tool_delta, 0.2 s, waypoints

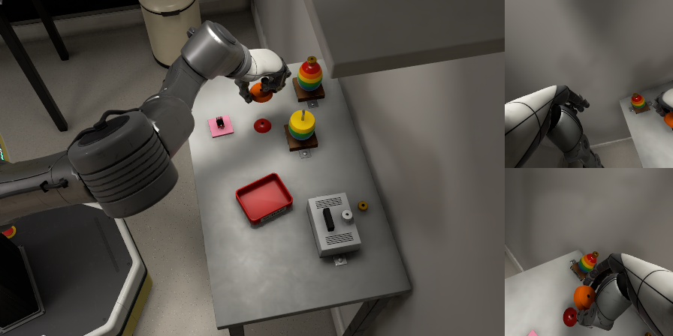R 5 861 687, 0 100 1, 87 -1 50, 44, tips 14 20 134, 26 80 136, 7 80 135, -11 45 63. L -77 657 852, 0 100 0, -88 0 -48, 104, tips 9 10 133, 25 -112 135, 7 -113 135, -11 -113 131. Base. Camera 969, -1 87 50, 100 1 0

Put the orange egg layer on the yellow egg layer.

R457525482499499517485t500507499i500496500m500497499r500500500 L500500500 B500500500
